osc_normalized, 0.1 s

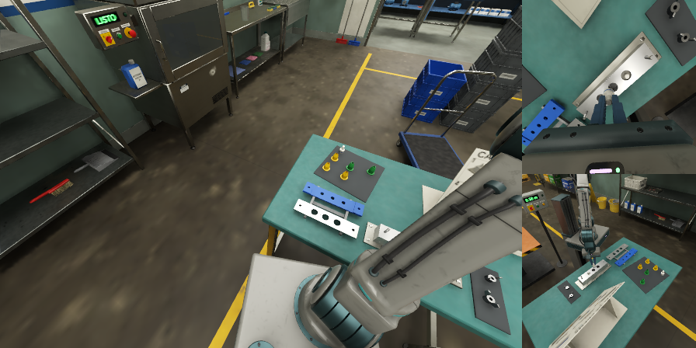R 294 -314 132, 1 0 -100, -86 -51 -1, 11. Base. Camera -2 163 688, 62 11 -78, 17 -98 0

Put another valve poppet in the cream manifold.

[-0.010, -0.007, -0.045, 0.000, 0.000, 0.000, 0.88, 0.000, 0.000, 0.000]
